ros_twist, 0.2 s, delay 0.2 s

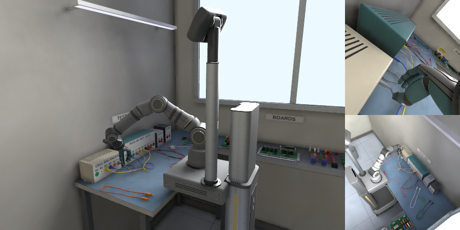R 514 89 71, 10 5 -99, -18 -98 -7, 21, tips 13 22 104, 18 57 105, 3 56 105. Base. Camera -379 997 625, 51 -83 -22, -86 -51 -2

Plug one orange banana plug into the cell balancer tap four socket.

twist: {linear: {x: -0.021, y: 0.000, z: 0.009}, angular: {x: 0.00, y: -0.01, z: 0.13}}
gripper: {position: 0.021}
thumb: {thumb_x: 0.000, thumb_y: 0.000, thumb_z: 0.000}
index: {index_x: 0.000, index_y: 0.000, index_z: 0.000}
middle: {middle_x: 0.000, middle_y: 0.000, middle_z: 0.000}
cmd_vel: {linear: {x: 0.000, y: 0.000}, angular: {z: 0.00}}
